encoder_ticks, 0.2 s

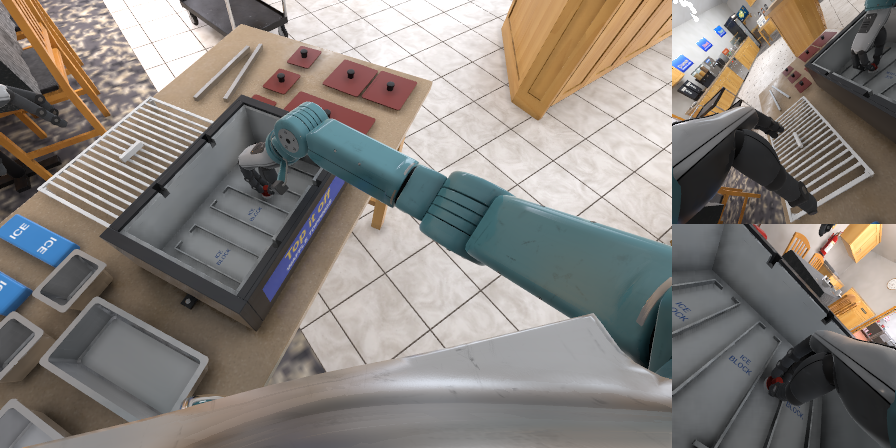R joints 52 0 -53 57 42 -53 -11, 559 48 25, 1 0 -100, 63 78 1, 6, tips 15 33 125, 24 54 125, 6 54 124. L joints 55 34 -5 64 54 -87 -41, 597 400 192, 0 0 -100, -82 57 0, 96, tips 15 12 123, 21 -106 124, 4 -106 125. Torso joints 350. Base. Head -12 60. Camera 119 -14 578, 50 -11 -86, -21 -98 0
2641,2044,1449,2691,2524,1446,1918,6,15,33,125,24,54,125,6,54,124,2671,2436,1987,2773,2667,1061,1577,96,15,12,123,21,-106,124,4,-106,125,350,0,0,2048,1910,2726

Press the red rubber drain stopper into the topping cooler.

2642,2039,1450,2677,2526,1457,1911,0,15,45,122,23,52,124,6,54,124,2674,2436,1986,2768,2666,1062,1574,96,15,12,123,21,-106,124,4,-106,125,350,0,0,2048,1910,2726
